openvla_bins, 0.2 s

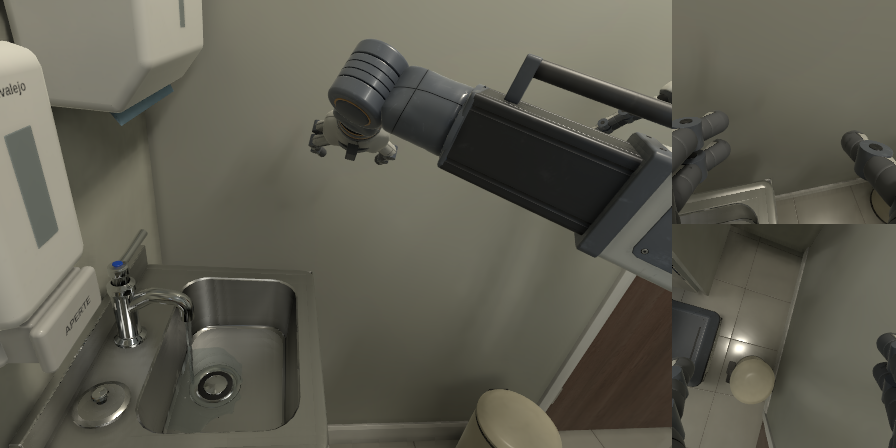R 512 -121 629, -55 71 44, -36 -68 64, 126, tips 0 -75 146, 12 74 147, -12 74 147. L 25 -122 613, -3 7 100, 97 23 2, 81, tips 0 51 147, 12 -47 147, -12 -47 147. Camera 1363, 14 -87 -48

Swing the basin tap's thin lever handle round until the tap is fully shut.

128 128 128 128 128 128 255 128 128 128 128 128 128 128 128 128 97 142 121 106 109 132 169 128 127 128 128 128 128 128 128 128
